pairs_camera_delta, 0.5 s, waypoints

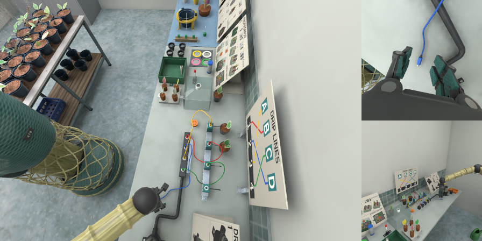R -109 375 765, 6 42 90, 44 80 -40, 55. Base. Camera 913, -6 -43 -90

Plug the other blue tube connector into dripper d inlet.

position x=-2 y=+18 z=+35 rotation rx=-0.6 ry=-0.1 rz=+0.7 grip=-33 | base forward=+0 left=+0 turn_left=+0.0
